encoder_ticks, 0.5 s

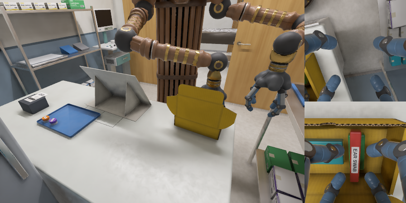R joints 8 77 -100 90 76 -80 64, 603 138 68, 0 0 -100, 94 34 0, 58, tips 0 -39 179, 39 0 179, 0 39 179, -40 1 179. L joints 69 79 -98 113 77 -87 -33, 604 375 138, 0 0 -100, -21 98 0, 89, tips 0 54 179, 55 0 179, 0 -54 179, -55 0 179. Torso joints 375. Base. Camera 1255 -55 549, -85 -11 -52, -11 99 -4
2144,2923,907,3074,2917,1142,2777,58,0,-39,179,39,0,179,0,39,179,-40,1,179,2830,2949,938,3329,2921,1057,1673,89,0,54,179,55,0,179,0,-54,179,-55,0,179,375,0,0,2048

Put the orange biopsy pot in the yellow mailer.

2233,2990,939,3282,2965,1082,2887,58,0,-39,179,39,0,178,0,39,179,-39,1,179,2829,2949,937,3329,2920,1057,1674,89,0,54,179,55,0,179,0,-54,179,-55,0,179,376,0,0,2048
